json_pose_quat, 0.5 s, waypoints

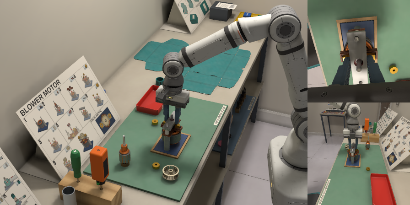R 548 39 126, 0 0 -100, 97 -25 0, 30. Camera 421 1345 1067, 12 -82 -55, -99 -14 0
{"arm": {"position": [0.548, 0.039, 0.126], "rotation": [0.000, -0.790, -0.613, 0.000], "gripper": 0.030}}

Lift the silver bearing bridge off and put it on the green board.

{"arm": {"position": [0.546, 0.037, 0.175], "rotation": [0.000, -0.791, -0.612, -0.001], "gripper": 0.000}}
